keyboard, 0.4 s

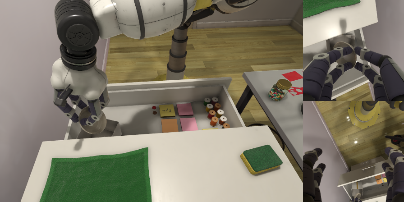R -82 292 986, 0 100 0, 96 0 -28, 202, tips 29 -117 235, 29 116 235, -29 116 235, -29 -116 235. L -247 505 389, -25 97 2, -94 -25 23, 4, tips 30 14 234, 29 -16 234, -29 -16 234, -29 15 234. Camera 703, 0 75 66, 100 0 0

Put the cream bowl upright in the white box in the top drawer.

L> a1 f41 s6 l1 x4
